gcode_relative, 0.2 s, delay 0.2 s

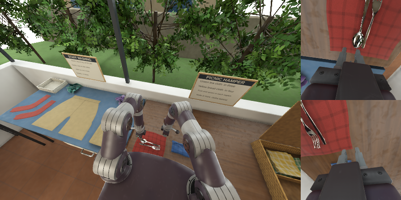R 421 -12 66, 1 0 -100, 100 -3 1, 28. L 346 196 67, 1 0 -100, -100 3 -1, 28. Base. Head 15 48. Camera 13 22 958, 65 17 -74, 26 -97 0

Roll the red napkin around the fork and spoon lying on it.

T1 G91 G1 X4.8 Y-0.2 Z-2.3 A0.0 B0.2 C0.0 S27.7
T2 G91 G1 X4.8 Y-0.2 Z-1.9 A0.0 B0.2 C0.0 S28.4
M100 (base) 1.2 -0.2 0.0
